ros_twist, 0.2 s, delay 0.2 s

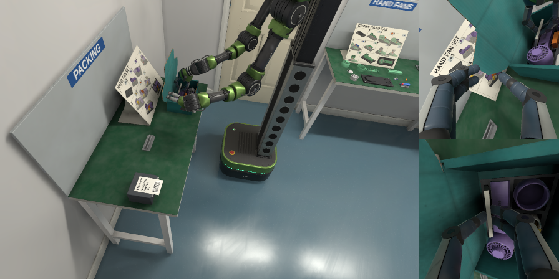R 591 137 68, 33 1 -94, -94 -3 -33, 1, tips 0 -10 144, 12 9 146, -12 9 146. L 576 376 193, 77 -56 -32, -56 -35 -75, 34, tips 0 26 145, 12 -25 147, -12 -25 147. Base. Camera 303 1349 1083, 3 -63 -78, -99 -14 8

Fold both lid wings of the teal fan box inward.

right_twist: {linear: {x: 0.016, y: -0.003, z: -0.009}, angular: {x: 0.01, y: -0.04, z: 0.00}}
right_gripper: {position: 0.000}
right_thumb: {thumb_x: 0.000, thumb_y: -0.030, thumb_z: 0.015}
right_index: {index_x: 0.000, index_y: 0.017, index_z: 0.009}
right_middle: {middle_x: 0.000, middle_y: 0.020, middle_z: 0.010}
left_twist: {linear: {x: 0.000, y: 0.000, z: 0.000}, angular: {x: 0.00, y: 0.00, z: 0.00}}
left_gripper: {position: 0.034}
left_thumb: {thumb_x: 0.000, thumb_y: 0.000, thumb_z: 0.000}
left_index: {index_x: 0.000, index_y: 0.000, index_z: 0.000}
left_middle: {middle_x: 0.000, middle_y: 0.000, middle_z: 0.000}
cmd_vel: {linear: {x: 0.000, y: 0.000}, angular: {z: 0.00}}
